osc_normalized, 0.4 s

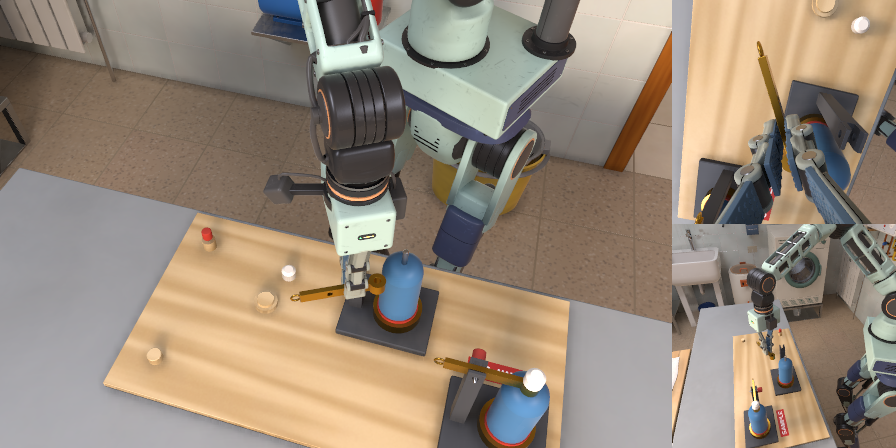R 495 192 1039, 1 1 -100, -60 -80 -1, 6. Camera 820 450 1687, -46 -41 -79, -66 75 0

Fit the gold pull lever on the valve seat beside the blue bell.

[-0.301, -0.037, 0.224, -0.007, 0.008, -0.625, 1.00]
